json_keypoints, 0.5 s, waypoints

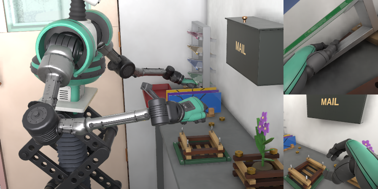R 454 -297 213, 7 70 -71, 84 34 43, 32, tips 15 23 125, 24 71 126, 6 70 125, -10 40 66, -22 39 59. L 544 605 -10, 37 -6 -93, -93 -5 -37, 11, tips 68 -88 86, 29 -110 119, 6 -117 127, -18 -109 121, -41 -94 104. Base. Camera 402 -1432 641, -8 95 -29, 100 8 -4
{"right": {"points": [445.5, -381.5, 297.8, 432.2, -306.1, 201.7, 476.1, -288.1, 224.1], "thumb": [14.7, 23.2, 124.6], "index": [23.9, 70.9, 125.9], "middle": [6.1, 70.2, 125.3], "ring": [-10.0, 40.1, 66.0], "little": [-21.6, 39.0, 59.4]}, "left": {"points": [499.5, 612.5, 101.7, 529.6, 604.7, -15.2, 558.1, 606.1, -3.9], "thumb": [68.3, -87.9, 85.8], "index": [29.3, -110.3, 119.1], "middle": [5.6, -117.0, 127.1], "ring": [-18.4, -109.3, 121.0], "little": [-41.3, -93.7, 104.5]}, "base": [0.0, 0.0, 0.000]}

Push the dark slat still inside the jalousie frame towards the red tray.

{"right": {"points": [446.6, -381.4, 297.6, 432.4, -306.1, 201.5, 476.5, -288.0, 223.6], "thumb": [14.8, 23.2, 124.6], "index": [23.9, 71.1, 125.9], "middle": [6.0, 69.8, 125.3], "ring": [-10.0, 40.0, 65.3], "little": [-21.3, 38.9, 59.5]}, "left": {"points": [494.3, 613.6, 102.9, 520.1, 602.0, -14.7, 548.2, 599.3, -4.4], "thumb": [67.3, -87.9, 86.8], "index": [29.3, -109.7, 119.2], "middle": [5.6, -116.9, 127.1], "ring": [-18.3, -110.0, 121.4], "little": [-41.3, -94.2, 104.3]}, "base": [0.3, -0.4, 0.000]}
